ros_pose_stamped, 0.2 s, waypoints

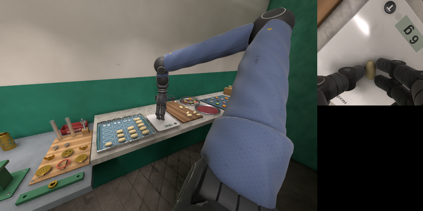R 456 -653 42, 1 0 -100, -26 97 0, 15, tips 0 -20 176, 15 18 178, -15 18 178. Base. Head -56 22. Camera 103 -84 405, 52 -77 -38, -83 -56 0
pose: {position: {x: 0.4561, y: -0.6527, z: 0.0423}, orientation: {x: -0.129, y: 0.992, z: -0.002, w: 0.002}}
gripper: {position: 0.0153}
thumb: {thumb_x: 0.0000, thumb_y: -0.0197, thumb_z: 0.1765}
index: {index_x: 0.0152, index_y: 0.0182, index_z: 0.1781}
middle: {middle_x: -0.0152, middle_y: 0.0181, middle_z: 0.1783}
base: {forward: 0.0000, left: 0.0000, turn_left: 0.000}
head: {pan: -0.980, tilt: 0.388}

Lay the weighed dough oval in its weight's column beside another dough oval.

pose: {position: {x: 0.4565, y: -0.6528, z: 0.0411}, orientation: {x: -0.129, y: 0.992, z: 0.000, w: -0.003}}
gripper: {position: 0.0078}
thumb: {thumb_x: 0.0000, thumb_y: -0.0151, thumb_z: 0.1765}
index: {index_x: 0.0152, index_y: 0.0132, index_z: 0.1781}
middle: {middle_x: -0.0152, middle_y: 0.0132, middle_z: 0.1782}
